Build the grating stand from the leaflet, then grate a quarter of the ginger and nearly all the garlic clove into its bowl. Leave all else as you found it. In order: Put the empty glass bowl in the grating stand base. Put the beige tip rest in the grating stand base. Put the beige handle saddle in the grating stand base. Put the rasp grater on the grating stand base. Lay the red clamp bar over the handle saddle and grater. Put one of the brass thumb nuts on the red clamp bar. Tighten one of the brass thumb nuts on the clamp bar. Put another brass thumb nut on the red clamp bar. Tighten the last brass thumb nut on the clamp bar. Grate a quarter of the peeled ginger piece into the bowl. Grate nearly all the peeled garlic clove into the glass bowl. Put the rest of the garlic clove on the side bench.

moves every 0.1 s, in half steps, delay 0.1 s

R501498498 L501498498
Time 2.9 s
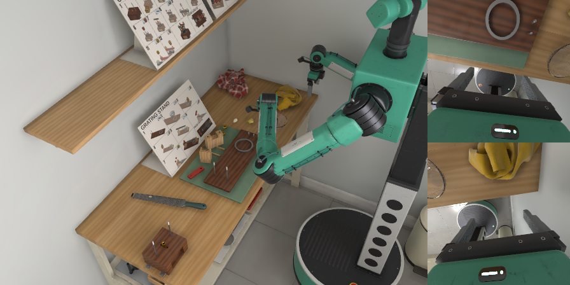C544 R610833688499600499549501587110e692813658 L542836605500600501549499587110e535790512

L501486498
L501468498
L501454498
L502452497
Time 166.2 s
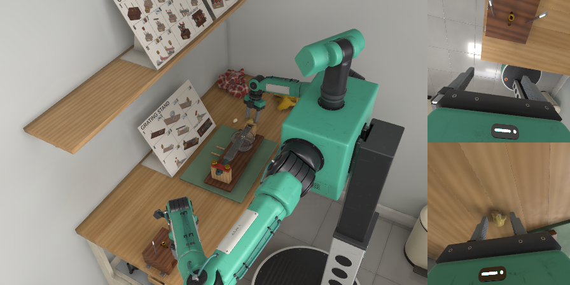C544 R527865671486598485573500432050e610791626 L454822451500600501550499586110e480738366

R503512499
hold
hold
R501502498500500500460
R501502498500500500460
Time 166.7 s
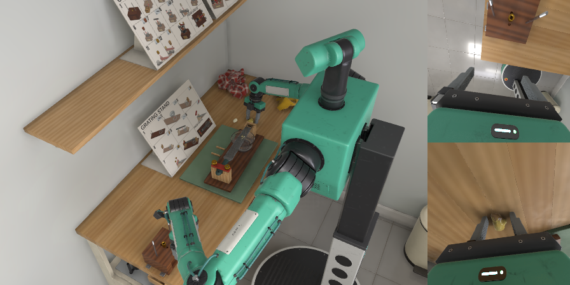C544 R527869671486598485573500431050e609792625 L454822451500600501550499586110e480738366

R501502498500500500460
R503502499500500500468
hold
hold
R501478498
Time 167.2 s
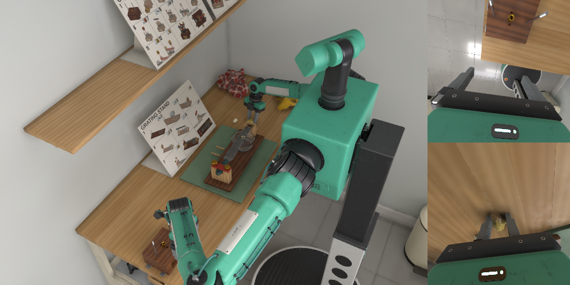C544 R527869671486598485573500431032e609792625 L454822451500600501550499586110e480739366

R502454496501496498500e515484515
R504430488509482491500e520472522
R505420478520468484500e519468524
R502416471529458479500
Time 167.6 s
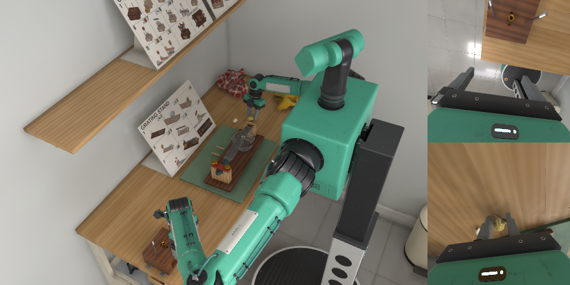C544 R528861670489599487576500436032e612789628 L454822452500600501550499586110e480739366

R501418469534452480500
R499426468537450481500
R499434468538450484500
R497446467541452488500
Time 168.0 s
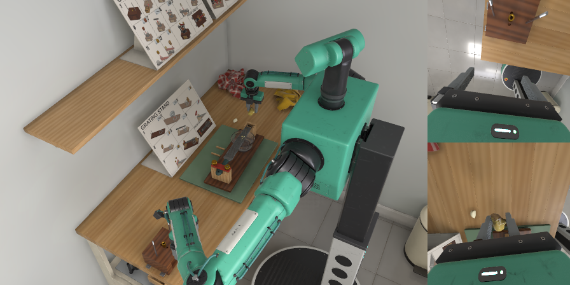C544 R528844664503599511593501464032e616782632 L454822451500600501550499586110e480738366

R494458465540452492500
R491472461540450497500
R490482460541450499500
R489490458541450504500
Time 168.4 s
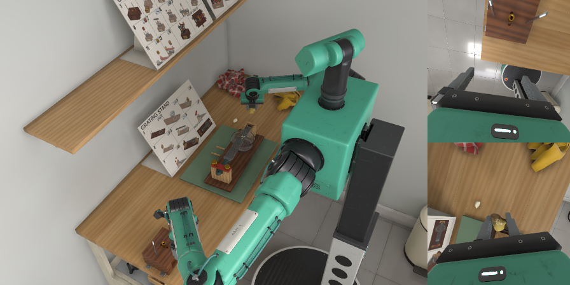C544 R526835656500591541600500500032e620779634 L454822451500600501550499586110e480738366

R485492456541450508500e529490502
R484492453541450513500
R484494453539450516500
R485496451537450520500
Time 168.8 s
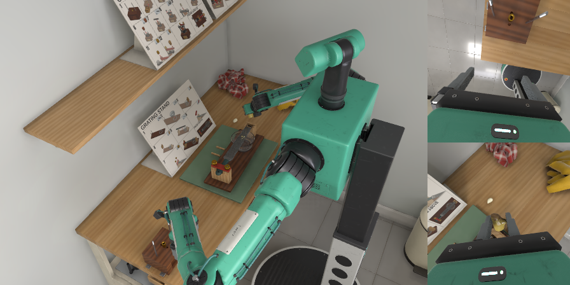C544 R523833647476574563593500536032e626777634 L454822451500600501550499586110e480739366

R482498449535450523500
R483502448533450527500
R484506446530450530500
R484510446527450530500
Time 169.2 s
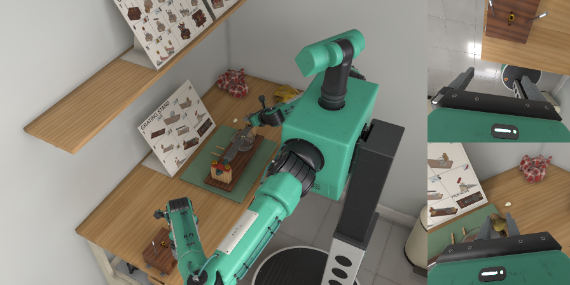C544 R519833637442550565575500567032e634776632 L454822451500600501550499586110e480739366

R486512449522454530500e520506488
R491510461515466522500
R496504478510480515500
R499500488504490509500
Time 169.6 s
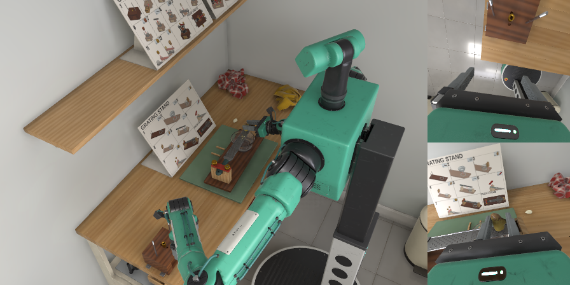C544 R516835627418528550552500585032e639777630 L454822451500600501550499586110e480739366

R501500494
hold
hold
hold
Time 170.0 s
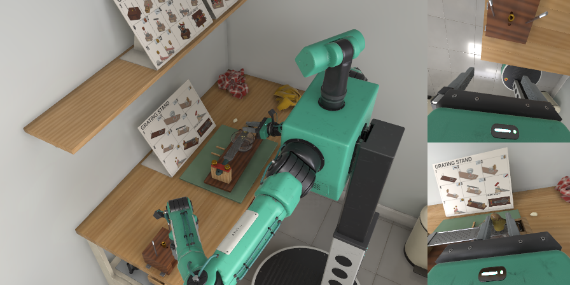C544 R516836625414523545546500589032e640778629 L454822451500600501550499586110e480739366

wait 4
R502504501
R502508501502498501500
R502510501
R502510501
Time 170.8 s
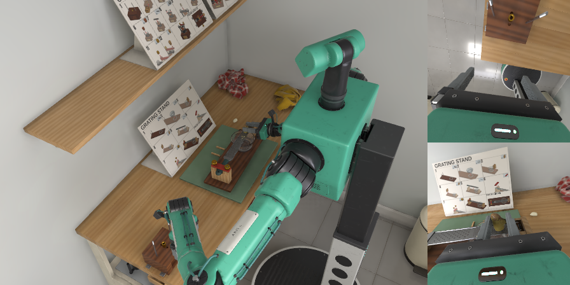C544 R516837625413522545546500589032e640778629 L454822451500600501550499586110e480739366

R503506499
R503504499
hold
hold
R503496499
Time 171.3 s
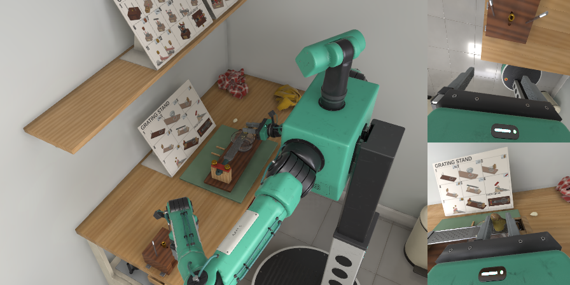C544 R516837625413521545546500589032e640779628 L454822451500600501550499586110e480739366

R501490494
R486488467
R470492438
R463498421e464552474
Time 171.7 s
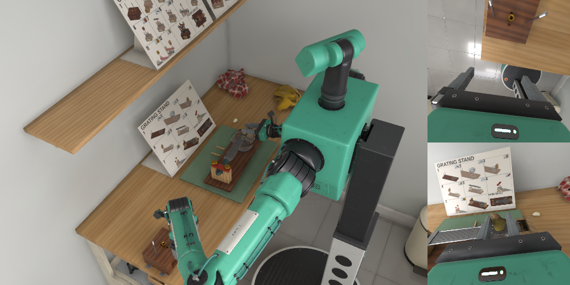C544 R514836621413522544546500589032e639780628 L454822452500600501550499586110e480739366

R465500426
R479508455
R494514486
R509510509
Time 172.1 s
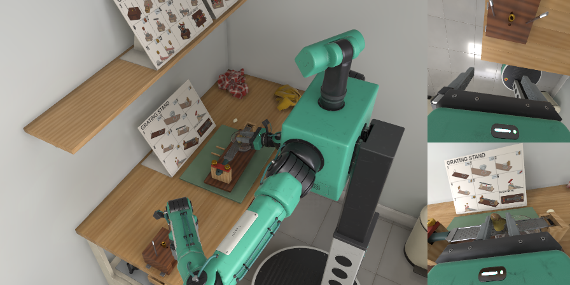C544 R507837608413522545546500589032e633789622 L454822451500600501550499586110e480739366

R515506522
R518506530
R517506532
R518506530
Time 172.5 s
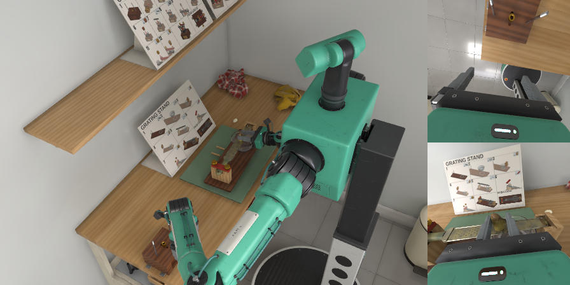C544 R509837612413521544545501589032e635788623 L454822451500600501550499586110e480739366

R520506531
R521506529
R518506530
R518506530
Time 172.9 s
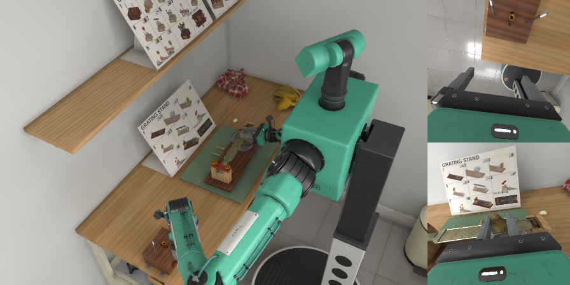C544 R512837617413521544545500589032e637784625 L454822451500600501550499586110e480739366

R520506531e506478514
R520506531
R518504530
R513496518
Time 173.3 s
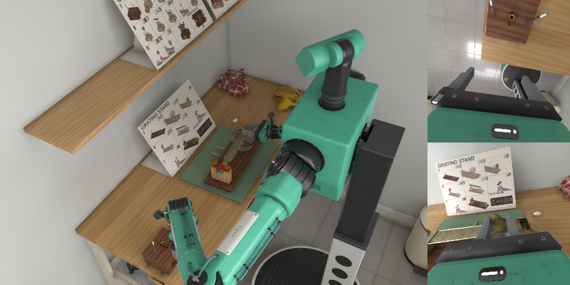C544 R515837623413521544545500589032e639780628 L454822451500600501550499586110e480739366

R504490505
R487488473
R471492439
R464498424
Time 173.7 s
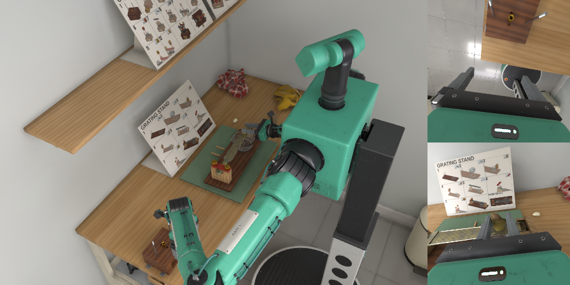C544 R514836623413522544546500589032e639780628 L454822452500600501550499586110e480739366

R463500426e462550473
R477508454
R494514486
R508512511
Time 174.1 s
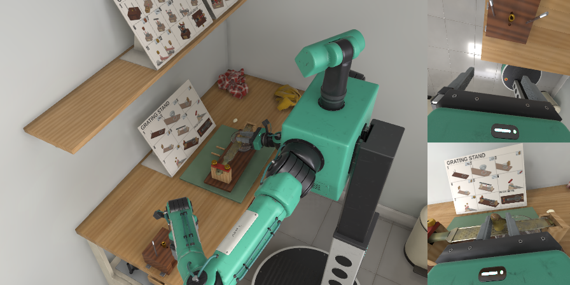C544 R507837608413522545546500589032e633789623 L454822451500600501550499586110e480739366

R515506522
R518506530
R520506531
R520506531
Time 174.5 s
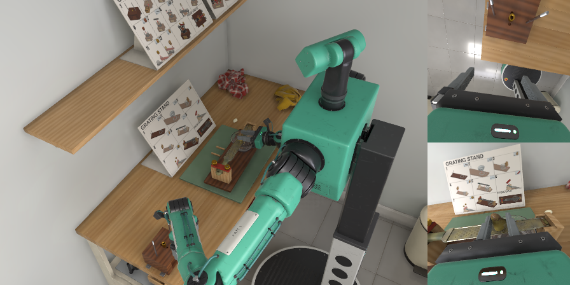C544 R509837611413521544545500589032e634788623 L454822451500600501550499586110e480739366

R520506531
R518506530
R518506530
R520506531
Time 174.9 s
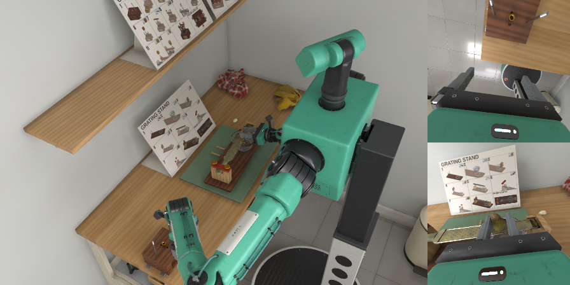C544 R512837617413521544545500589032e637784625 L454822451500600501550499586110e480739366

R520506531
R520506531
R519504528
R513498518e502482513
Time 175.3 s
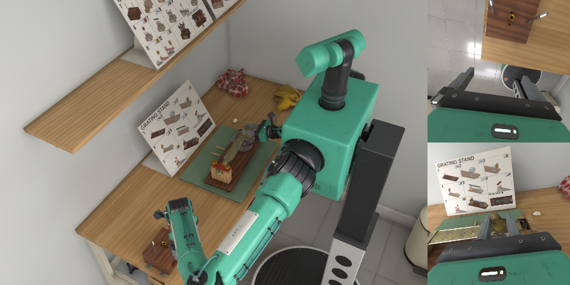C544 R515837623413521544546500589032e639781627 L454822451500600501550499586110e480739366

R505490503
R487488473
R471492439
R464498424
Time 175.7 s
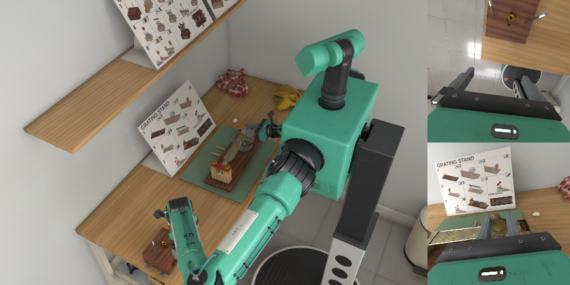C544 R514836621413522545546500589032e639779628 L454822452500600501550499586110e480739366

R465500426e465550472
R477508454
R494516486
R508512511
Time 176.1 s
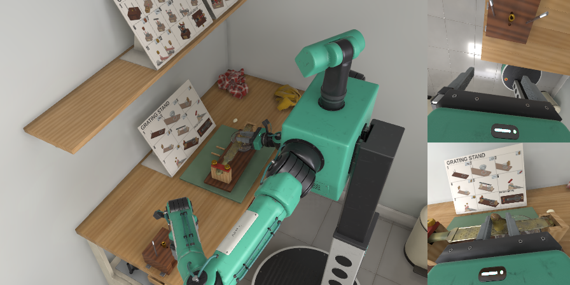C544 R507837608413522545546500589032e633789623 L454822451500600501550499586110e480739366

R515508522
R518508530
R519508533
R520508531
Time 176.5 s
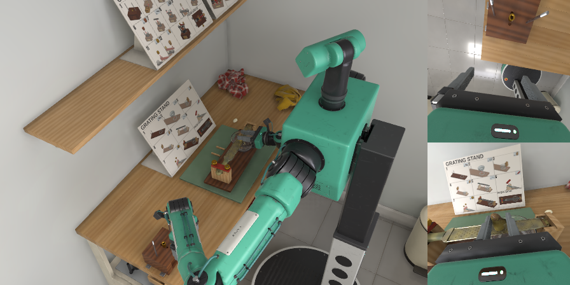C544 R509837612413521544545500589032e634788623 L454822451500600501550499586110e480739366

R520506531
R520506531
R520506531
R520506531
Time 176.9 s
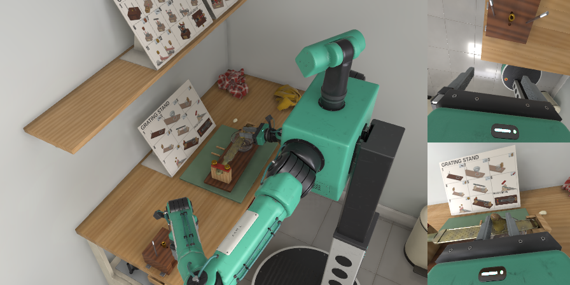C544 R512837618413521544545500589032e637784625 L454822451500600501550499586110e480739366

R518506530
R518506530e505480512
R519506528e504480514
R515506519
